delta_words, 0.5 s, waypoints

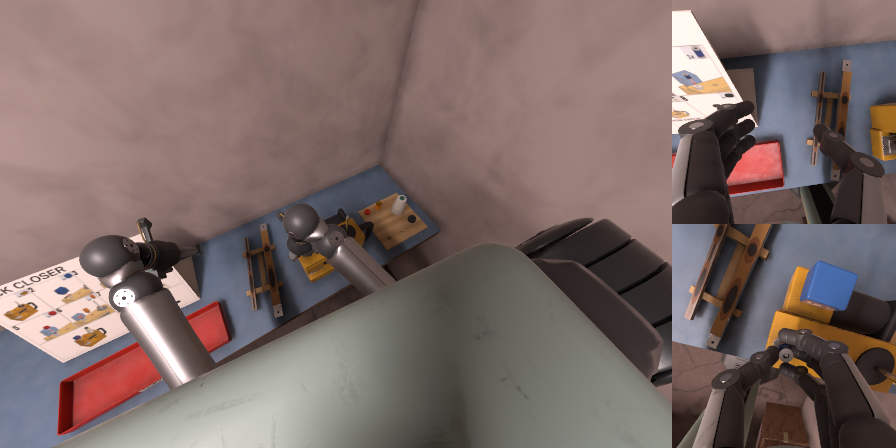R -99 634 299, -11 98 19, 63 -8 78, 11, tips 0 -13 145, 23 3 144, 0 15 147, -23 0 145. L -434 589 251, -13 92 38, 94 -1 33, 68, tips 0 44 145, 23 -42 147, 0 -42 147, -23 -42 147. Base. Camera 841, 0 85 52, 100 0 0

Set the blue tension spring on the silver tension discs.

R down 9 tipaway 1 tipleft 1 close 11t500505498i500500500m500490496r500502500 L right 1 tipaway 0 open 1t500501500i500500500m500500500r500500500 B500500500
